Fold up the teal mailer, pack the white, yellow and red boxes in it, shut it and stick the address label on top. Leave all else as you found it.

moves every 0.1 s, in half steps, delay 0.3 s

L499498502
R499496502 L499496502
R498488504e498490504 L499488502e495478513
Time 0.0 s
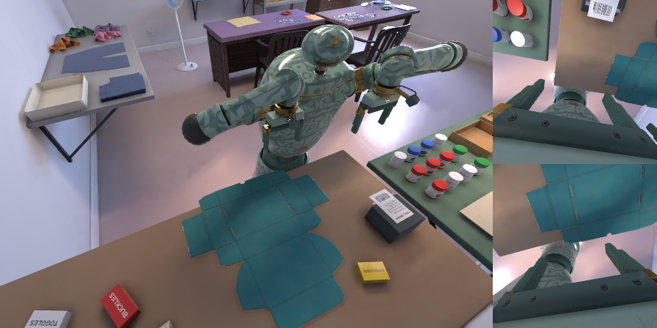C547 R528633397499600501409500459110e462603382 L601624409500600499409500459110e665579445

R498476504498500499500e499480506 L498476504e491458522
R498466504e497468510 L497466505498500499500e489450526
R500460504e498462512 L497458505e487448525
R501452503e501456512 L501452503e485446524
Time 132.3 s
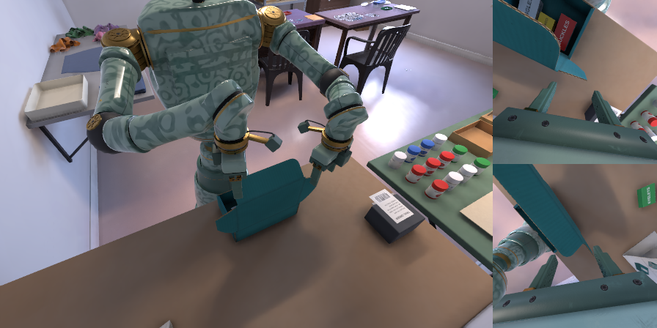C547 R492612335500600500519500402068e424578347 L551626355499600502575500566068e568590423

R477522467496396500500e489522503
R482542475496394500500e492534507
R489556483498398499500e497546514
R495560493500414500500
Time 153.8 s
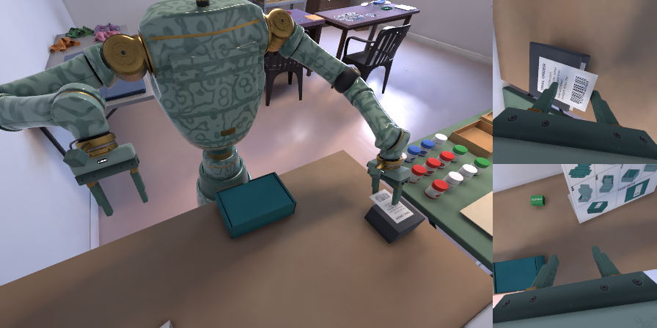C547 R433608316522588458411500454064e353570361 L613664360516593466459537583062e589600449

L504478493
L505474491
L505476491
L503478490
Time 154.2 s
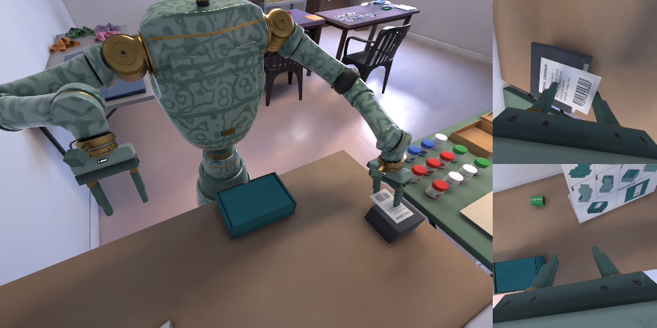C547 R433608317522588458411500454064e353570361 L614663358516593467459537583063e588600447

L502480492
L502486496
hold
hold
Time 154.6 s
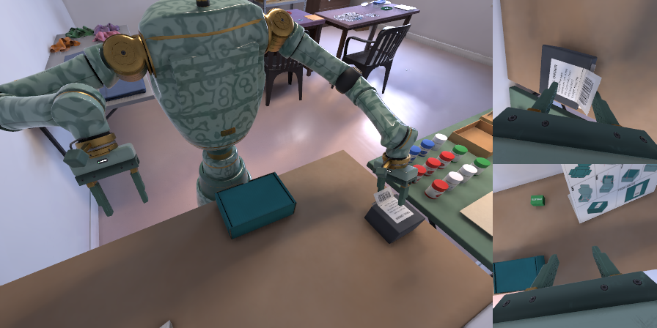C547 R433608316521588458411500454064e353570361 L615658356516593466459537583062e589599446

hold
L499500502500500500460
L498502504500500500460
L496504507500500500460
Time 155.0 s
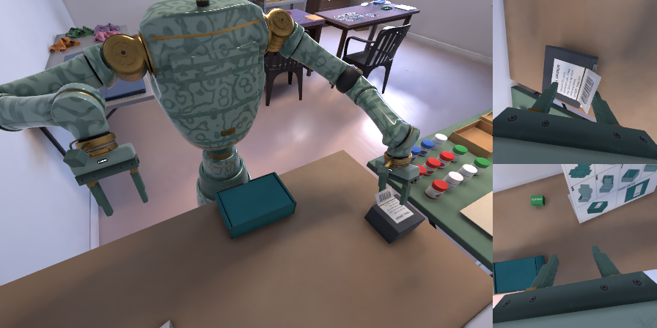C547 R433608316522588458411500454064e353570361 L615657356516593466459538583062e589598445

L495502509500500500477
L494500511
L493500512
L496496512
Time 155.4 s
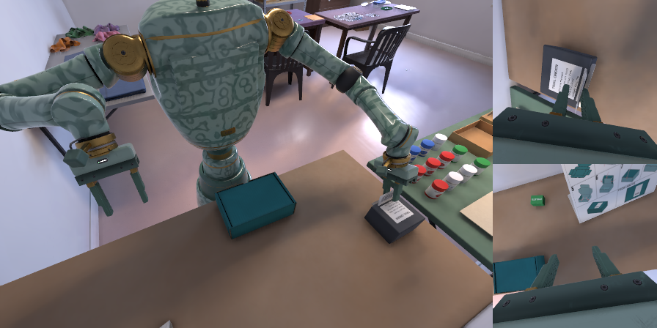C547 R433608316522588458411500454064e353570361 L615658357516593466459538583022e589598446

L501490503
L501486498
L503480495
L506474489
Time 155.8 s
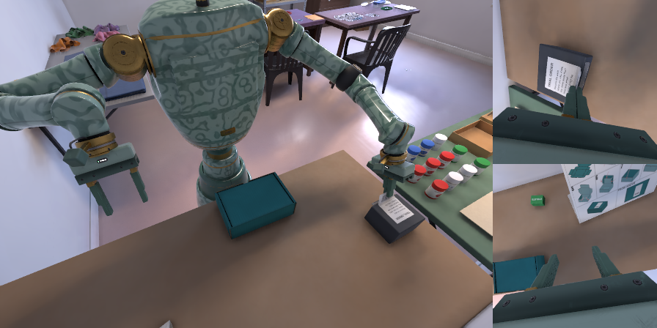C547 R433608317522588458411500454064e353570361 L614657359516593466459537583000e590598449

L508468484
L510460476
L513452471
L515436472
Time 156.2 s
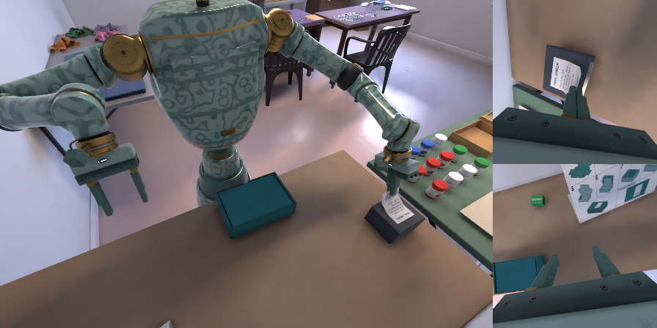C547 R433608316522588458411500454064e353570361 L615652358516593466459537583000e591597448

L510424476
L487438486498500499500
L461460497496500498500
L430478504493500496500
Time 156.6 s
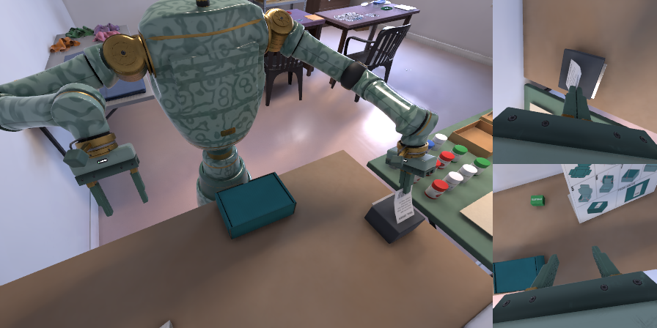C547 R433608316521588458411500454064e353570361 L617641352516593466459537583000e591593442

L408488503493500496500
L396494504493500496500
L392498504493500496500
L393502505493500496500
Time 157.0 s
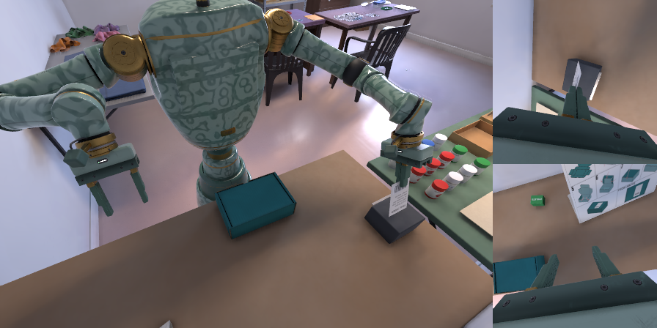C547 R434608316522588458411500454064e353570361 L607633351518591463460541582000e592590444

L393502505495500497500
L393502505495500497500
L392502504493500496500
L392502504493500496500
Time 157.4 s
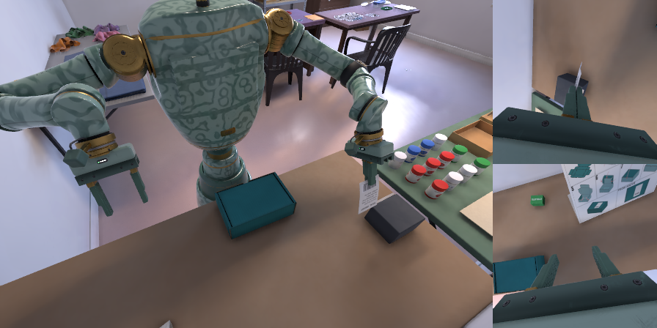C547 R433608316522588458411500454064e353570361 L584632352521588458461547579000e592593446

L392500504492500498500
L394500503494502499500
L393500505495502497500
L396498504493500496500
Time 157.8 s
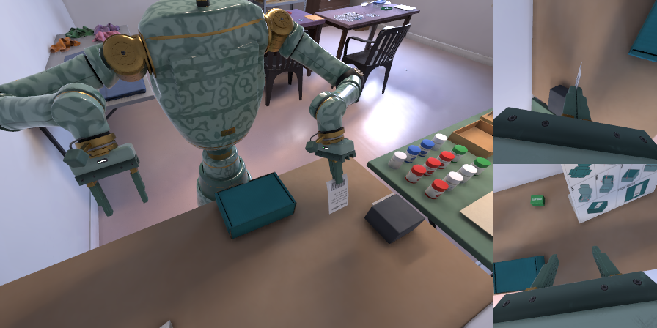C547 R433608316521588458411500454064e353570361 L561632354524585454462552576000e588598441

L393498505493500496500
L393500505493500496500
L394502503493500496500
L394508503493500496500
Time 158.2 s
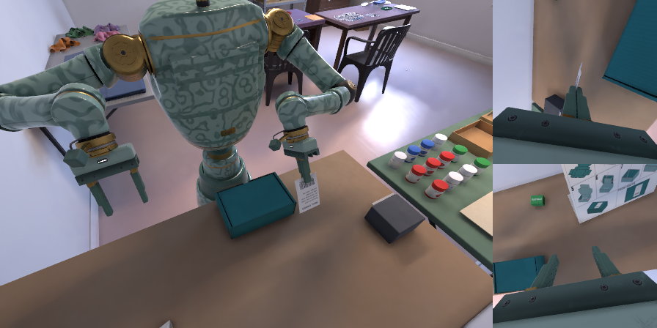C547 R433608316521588458411500454064e353570361 L538632355525582449463557574000e580603431

L398514505493500496500
L421524504493500496500
L451530503495500497500
L478520502
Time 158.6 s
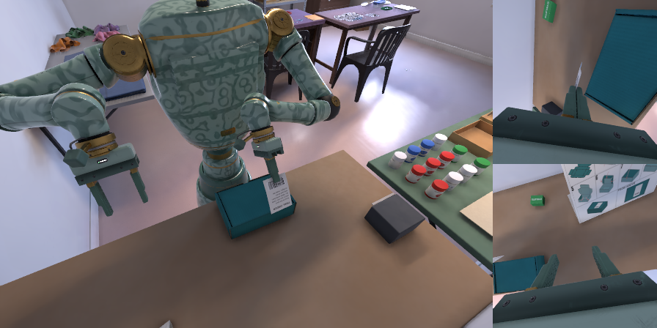C547 R433608316521588458411500454064e353570361 L515634356527579445465561571000e565610419

hold
L499500502
hold
hold
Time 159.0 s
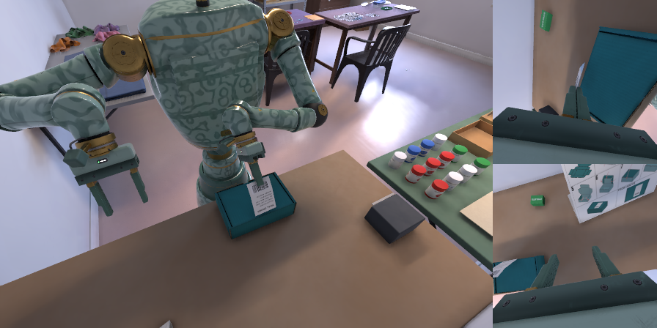C547 R433608316522588458411500454064e353570361 L506638357529577443466564569000e556614416

hold
hold
L502500501
hold
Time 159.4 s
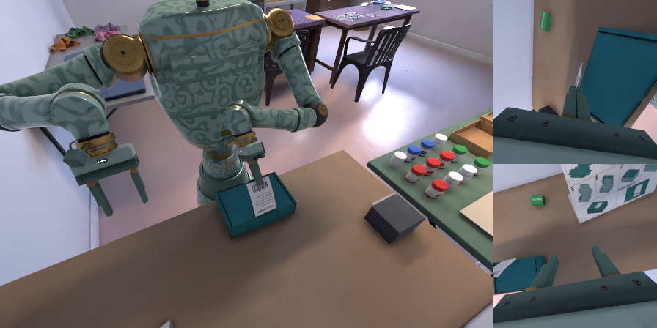C547 R433608316522588458411500454064e353570361 L506638357529577443466564569000e556614416

hold
hold
L492508507500504500500
L486518513500506500500
L484524517500506500500
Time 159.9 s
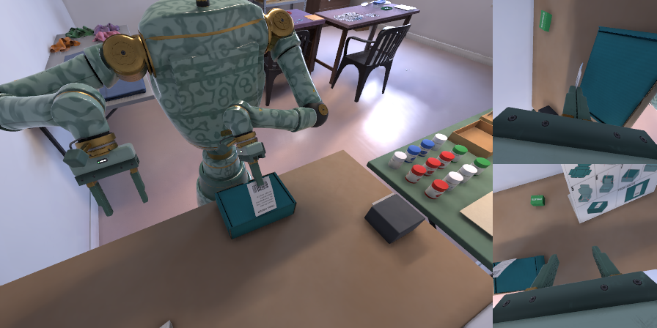C547 R433608316522588458411500454064e353570361 L506638357529577443466564569000e556614416

L483526518500506500500
L485528519504504502500
L489530521507502504500
L491534522512500507500
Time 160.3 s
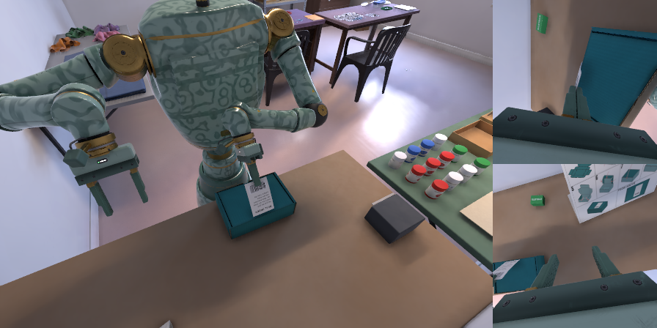C547 R433608316522588458411500454064e353570361 L504642359527577442468564570000e556615417

L492536520518500509500
L493536517524500510500
L495532513526500511500
L495526509527500512500
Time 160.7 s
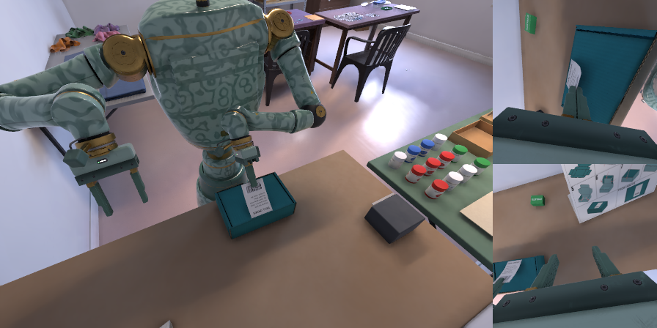C547 R433608316522588458411500454064e353570361 L501648363524580445468560574000e555617420

L497520505527500512500
L498510504518500509500
hold
hold
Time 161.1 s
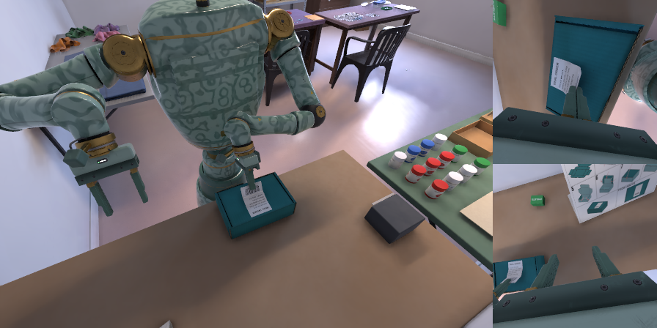C547 R433608316522588458411500454064e353570361 L500655366517591461464542583000e555618420

hold
L500500500500500500540
L500500500500500500540
L500500500500500500540
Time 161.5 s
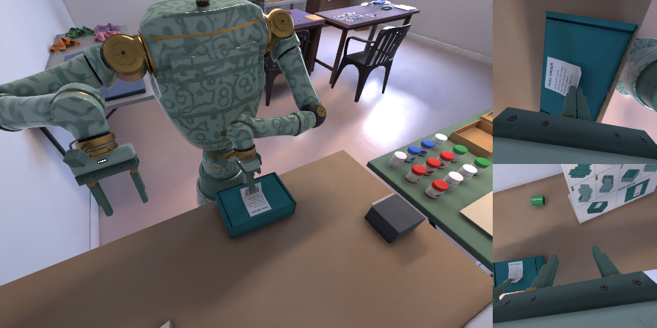C547 R433608316522588458411500454064e353570361 L500657367513594469463534586000e555617419

L500498500500500500522
hold
hold
hold
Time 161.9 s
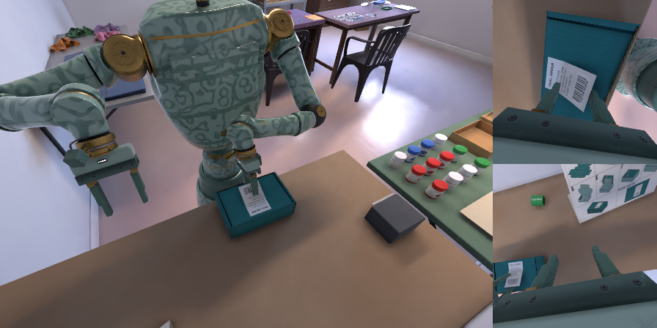C547 R433608316522588458411500454064e353570361 L500657367513594469463534586058e555617419

hold
L499500506
L494500515504500502500
L488500527510500503500
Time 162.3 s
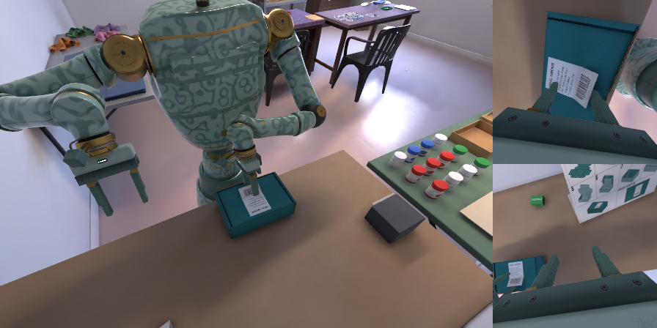C547 R433608316522588458411500454064e353570361 L500657366513594469463534586062e555617419

L482500538515500506500
L482496538516500508500
L489490526518500509500
L499482506519500508500
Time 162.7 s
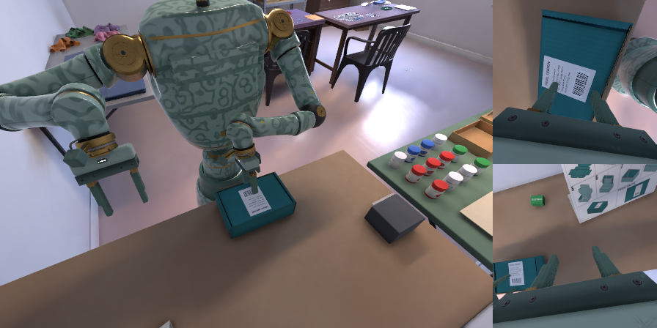C547 R433608316522588458411500454064e353570361 L499657370512595472462531587062e555618420

L506476485519500508500
L508478480513500505500
L505488491505500503500
L501496498
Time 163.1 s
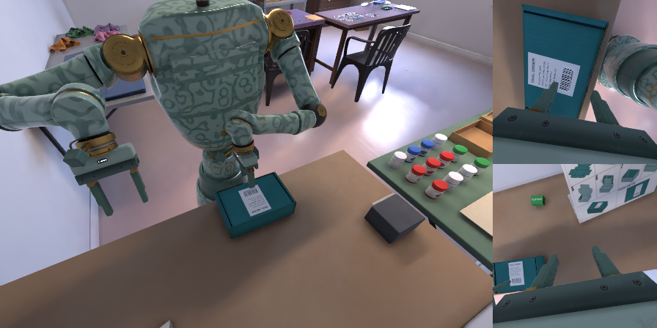C547 R433608316522588458411500454064e353570361 L497655375507599484461517591062e556616418

hold
hold
L511506474505498503484
L523512449511496506500
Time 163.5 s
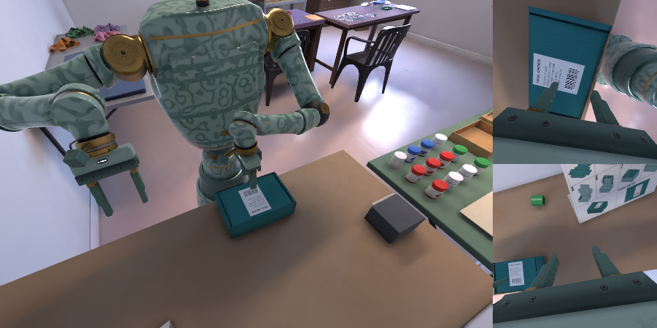C547 R433608316522588458411500454064e353570361 L498652372504599490461511591062e556613415

L529520436512496507500
L531530437512498507500
L523534456509500505500
L514536473505500503500
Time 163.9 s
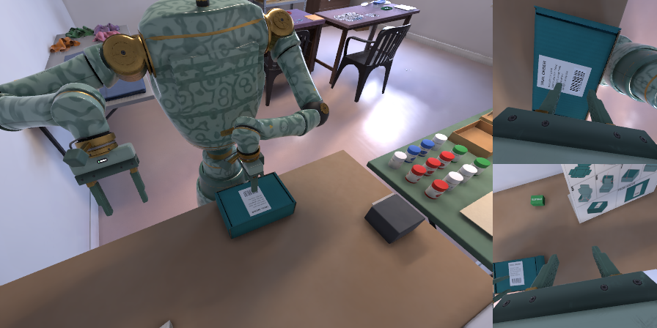C547 R433608316522588458411500454064e353570361 L500653367502600494459506591046e555612414

L506534489504500502500e481516506
L502532496
L500522500
L499520502498500499500
